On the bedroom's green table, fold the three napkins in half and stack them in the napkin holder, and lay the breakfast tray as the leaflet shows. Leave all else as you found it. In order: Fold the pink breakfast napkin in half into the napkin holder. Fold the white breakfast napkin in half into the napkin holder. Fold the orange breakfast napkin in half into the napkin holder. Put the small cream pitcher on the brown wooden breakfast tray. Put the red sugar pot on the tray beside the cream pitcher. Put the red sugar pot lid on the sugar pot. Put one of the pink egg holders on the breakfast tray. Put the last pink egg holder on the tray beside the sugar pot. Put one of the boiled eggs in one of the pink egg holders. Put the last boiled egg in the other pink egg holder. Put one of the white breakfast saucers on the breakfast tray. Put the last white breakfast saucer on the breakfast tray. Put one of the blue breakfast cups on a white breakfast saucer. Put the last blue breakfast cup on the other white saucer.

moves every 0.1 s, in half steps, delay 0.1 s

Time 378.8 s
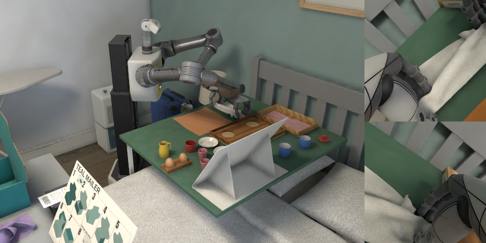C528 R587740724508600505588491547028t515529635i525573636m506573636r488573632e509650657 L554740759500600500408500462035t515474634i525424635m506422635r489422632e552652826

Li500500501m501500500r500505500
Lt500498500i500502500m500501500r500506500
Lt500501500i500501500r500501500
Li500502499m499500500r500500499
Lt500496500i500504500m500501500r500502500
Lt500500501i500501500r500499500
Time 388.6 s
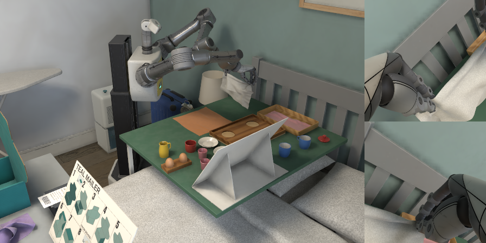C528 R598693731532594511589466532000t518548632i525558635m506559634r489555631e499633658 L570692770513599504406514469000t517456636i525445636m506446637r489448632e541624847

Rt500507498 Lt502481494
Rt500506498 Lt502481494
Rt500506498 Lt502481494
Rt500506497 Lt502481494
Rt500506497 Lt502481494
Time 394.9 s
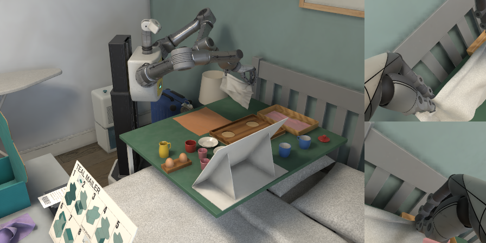C528 R598693731532594511589466532000t518547633i525557635m507559635r489552631e499633658 L570692770513599504406514469000t517456636i525445636m506445637r489448632e541624847

Rt501509497 Lt502481494
Rt501509497 Lt502481494
Rt501509497 Lt502481494
Rt501509497 Lt502481494
Rt501509496 Lt502481494
Rt501509496 Lt502481494
Rt501509496 Lt502481494
Rt501509497 Lt502481493
Rt501509497 Lt502481493
Rt501509497 Lt502481494
Rt501509497 Lt502481494
Rt501509497 Lt502481494
Rt501509496 Lt502481494
Rt501509496 Lt502481494
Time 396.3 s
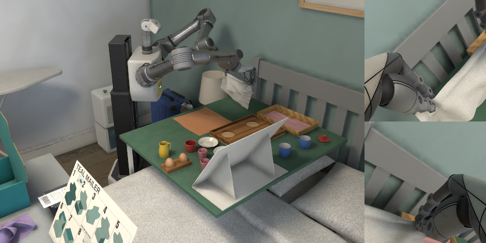C528 R598693731532594511589466532000t518547633i525557635m507559635r489552631e499633658 L570692770513599504406514469000t517456636i525445636m506446637r489448632e541624847

Rt501509496 Lt502481494
Rt501509497 Lt502481494
Rt501509497 Lt502481494
Rt501509497 Lt502481494
Rt501509497 Lt502481494
R499498504t501509497 L499498504t502481494
R501498504t501509496 L501500504t502481494
R506498508501500498500t501509496 L506502508t502481494
R511498513501498498500t501509496 L512504511t502481493
R516498517501498498500t501509497 L518506517501500498500t502481493
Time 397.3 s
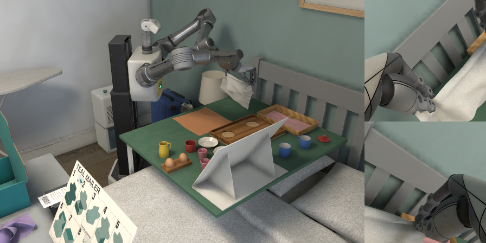C528 R599693731532594512588466532000t518547633i525557635m507559635r489552631e500633659 L571693770513599504406514470000t517456636i525445636m506445637r489448632e541625848

R522500520501498498500t501509497 L524506521t502481494
R523500523501498498500t501509497 L525506523t502481494
R523498523501496496500t501509497 L525508523t502481494
R523498523501496496500t501509497 L525508523501498498500t502481494
R523498523501498496500t501509496 L525508523t502481494
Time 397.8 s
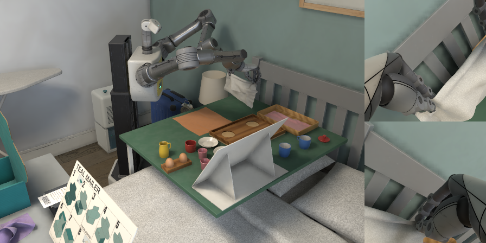C528 R606693736534593513587464534000t518547633i525557635m507559635r489552631e507634663 L578695776514599505406515469000t517456636i525445636m506446637r489448632e543628853

R525498523501498496500t501509496 L525508521501500498500t502481494
R525498523501496496500t501509496 L527508524t502481494
R525500523t501509497 L527508524501500498500t502481494
R523500523501498496500t501509497 L525508523t502481494
R523498523501496496500t501509497 L525508521t502481494
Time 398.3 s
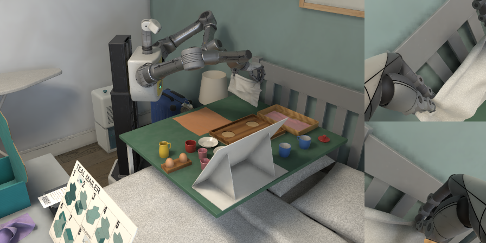C528 R613693742535592515585462536000t518547633i525557635m507559635r489552631e513636668 L585698781515599506406516469000t517456636i525445636m506445637r489448632e544631858

R524498521t501509497 L525510523499498498500t502481494
R522502520503498497500t501509497e525510521 L524512521t502481494e503510513
R522506520503498497500t501509496e524510521 L522514520501500498500t502481494
R511514513501498498500t501509496 L513518514t502481494
R499524504t501509496 L501528504t502481494
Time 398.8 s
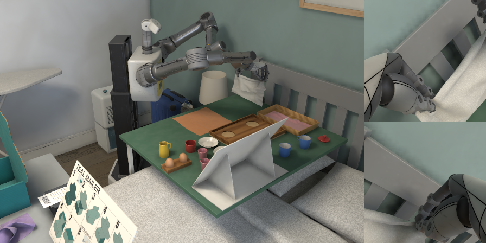C528 R620694747537591517583460538000t518547633i525557635m507559635r489552631e518638672 L592701786516598506407517469000t517456636i525445636m506445637r489448632e544634861

R488530497t501509497 L492530498t502481493
R486532492499500502500t501509497 L487528495t502481493
R482528491t501509497 L484526492t502481494
R476524490498500501500t501509497 L480522489499500502500t502481494
R473522487497500503500t501509497 L478518488t502481494
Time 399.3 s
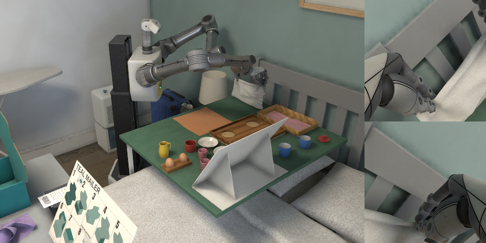C528 R617702746536592517584461538000t518547633i525557635m507559635r489552631e517639670 L590709785516598506407517469000t517457636i525445636m506446637r489448632e547638859

R473520487t501509496 L476516488499500502500t502481494
R473520487t501509496 L476516488499500502500t502481494
R473520487499500502500t501509496 L478514488497500503500t502481494
R474520487499500504500t501509497 L478514488t502481494
R474520487t501509497 L476516488499500502500t502481494
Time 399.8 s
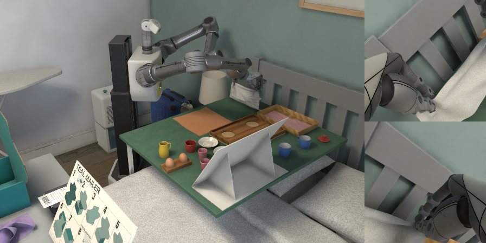C528 R610708741534593516584463538000t518547633i525557635m507559635r489552631e514641666 L584714781514599505406515468000t517456636i525445636m506446637r489448632e549640856

R473520487499500504500t501509497 L478516488499500502500t502481494
R473520487t501509497 L478516488499500504500t502481494e505504483
R472520489498500501500t501509497 L478516490t502481494
R474520487498500501500t501509496 L478516490499500502500t502481494
R474524487499502504500t501509496 L480518491499502502500t502481494
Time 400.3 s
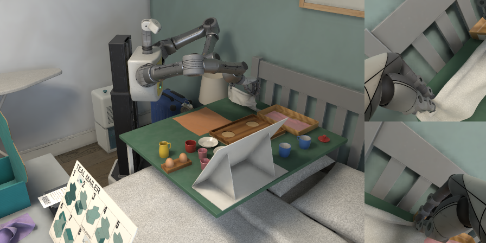C528 R604714737532594515585465539000t518547633i525557635m507559635r489552631e510643661 L579719778512599504406513468000t517456636i525445636m506445637r489448632e550642851

R476524490t500509496 L480518491499502504500t502481493
R478522490498502501500t501509497 L482518491t502481493
R476524490498502501500t501509497 L482518491499502502500t502481494
R476524490499502504500t501509497 L482518491499504502500t502481494
R476524490499502504500t501509497 L482518491t502481494
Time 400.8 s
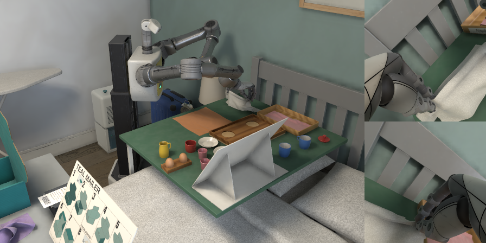C528 R598721733530594513587467538000t518547633i525557635m507559635r489552631e508647657 L574724775510599504405510470000t517457636i525445636m506446637r489448632e551645848

R478524488t501509497 L482520491498502501500t502481494
R476524490499502502500t501509496 L482520491497502503500t502481494
R476524490499502504500t501509496 L482518491t502481494
R478522490497502503500t500509496 L482518491499502502500t502481494
R478524488497502503500t501509497 L479520492499502504500t502481494
